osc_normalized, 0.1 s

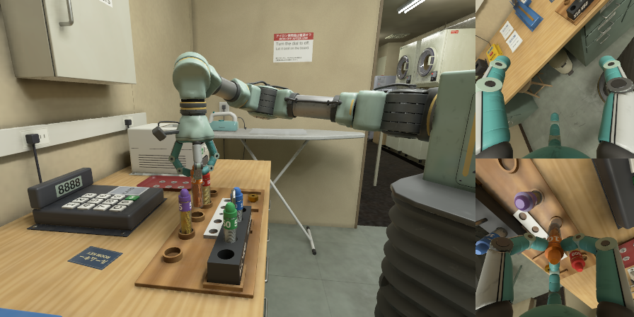R 468 -445 121, 0 0 -100, -21 -98 0, 22, tips 0 -20 132, 16 9 132, -17 9 131. L 379 178 265, 48 -55 -68, -78 -62 -4, 142, tips 0 82 147, 71 -41 147, -71 -41 147. Base. Camera 646 121 308, -44 -86 -23, -89 46 0

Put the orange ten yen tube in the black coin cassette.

[-0.001, 0.124, 0.026, 0.000, 0.000, 0.000, 0.90, 0.000, 0.000, 0.000, 0.000, 0.000, 0.000, 0.000, 0.000, 0.000, 0.000, 0.000, 0.000, 0.000, 0.000, 0.000, -1.00, 0.000, 0.000, 0.000, 0.000, 0.000, 0.000, 0.000, 0.000, 0.000, 0.000, 0.000, 0.000]
